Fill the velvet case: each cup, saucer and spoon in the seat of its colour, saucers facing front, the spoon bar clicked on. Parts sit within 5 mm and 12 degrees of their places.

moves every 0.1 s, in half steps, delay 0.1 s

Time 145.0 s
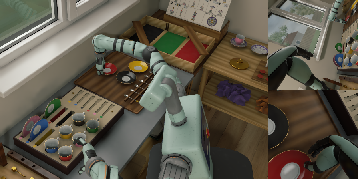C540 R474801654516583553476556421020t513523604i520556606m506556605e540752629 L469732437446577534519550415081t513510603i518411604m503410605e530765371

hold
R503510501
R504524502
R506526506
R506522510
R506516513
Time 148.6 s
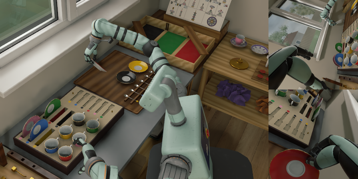C540 R460770627514599510422517440000t513533604i520543605m506542604e540742627 L469732437446577534519550415081t513510603i518411604m503410605e530765371

R461484411485550533500
R458484411488550534500
R459484408491548534500
R460484407493546538500
R461484404497546537500
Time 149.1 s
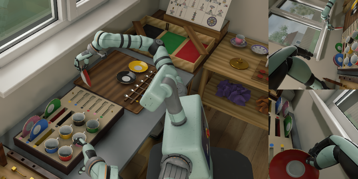C540 R448765602486599497403486483000t513533604i520543605m506542604e546741629 L469732437446577534519550415081t513510603i518411604m503410605e530765371

R460484402502546537500
R458484403505546537500
R457484402506548536500
R455488398510546534500t502522489i498491496e380502417
R457496397512540530500e380500396
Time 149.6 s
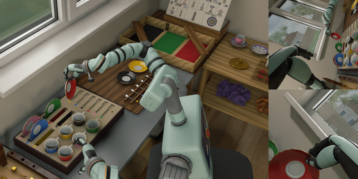C540 R435761577456589511414455525000t513533604i520543605m506542604e527740620 L469732437446577534519550415081t513510603i518411604m503410605e530765371

R463516412510530524500
R476536435508518516500
R488546465504508507500
R497540488
R502522499501500502500
